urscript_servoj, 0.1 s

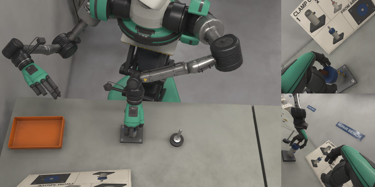R joints 45 29 12 101 87 -92 -36, 528 -231 241, 28 50 -82, 39 72 58, 34, tips 15 23 124, 23 71 125, 7 72 125, -10 40 66, -22 39 60. L joints 132 28 -123 112 75 -68 101, 515 68 109, -2 -1 -100, -97 -26 2, 55, tips 15 -12 124, 24 -82 125, 7 -82 126, -10 -40 64, -21 -39 57. Torso joints 230. Base. Camera 881 222 1163, -44 -13 -89, -31 95 1
servoj([0.7780, 0.5021, 0.2081, 1.7601, 1.5216, -1.5991, -0.6327]) # right
rq_move(165) # right
set_thumb([0.015, 0.023, 0.124]) # right
set_index([0.023, 0.071, 0.125]) # right
set_middle([0.007, 0.072, 0.125]) # right
set_ring([-0.010, 0.040, 0.066]) # right
set_little([-0.022, 0.039, 0.060]) # right
servoj([2.3067, 0.4867, -2.1448, 1.9506, 1.3083, -1.1882, 1.7547]) # left
rq_move(108) # left
set_thumb([0.015, -0.012, 0.124]) # left
set_index([0.024, -0.082, 0.125]) # left
set_middle([0.007, -0.082, 0.126]) # left
set_ring([-0.010, -0.040, 0.064]) # left
set_little([-0.021, -0.039, 0.057]) # left
set_torso([0.230])
set_base([0.000, 0.000, 0.0000])

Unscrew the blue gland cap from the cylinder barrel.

servoj([0.7788, 0.5026, 0.2074, 1.7592, 1.5209, -1.5992, -0.6331]) # right
set_middle([0.007, 0.071, 0.125]) # right
set_ring([-0.010, 0.041, 0.066]) # right
set_little([-0.021, 0.039, 0.059]) # right
servoj([2.3031, 0.6540, -2.1633, 2.0027, 1.2827, -0.8973, 1.2721]) # left
set_index([0.024, -0.083, 0.125]) # left
set_middle([0.007, -0.082, 0.125]) # left
set_ring([-0.010, -0.040, 0.065]) # left
set_little([-0.021, -0.039, 0.059]) # left
set_base([0.000, 0.000, -0.0002])
